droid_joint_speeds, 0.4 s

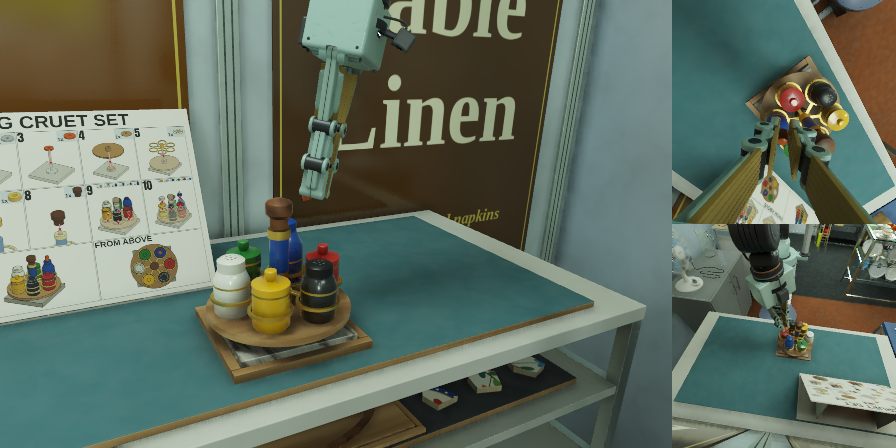R joints -5 34 97 17 50 -52, 802 142 210, -3 22 -97, -72 67 17, 12. Torso joints 161. Camera 174 451 381, 83 -45 -32, -47 -88 3

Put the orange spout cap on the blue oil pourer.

[0.05, -0.10, 0.32, 0.68, -0.51, -1.10, 0.95, 0.000]
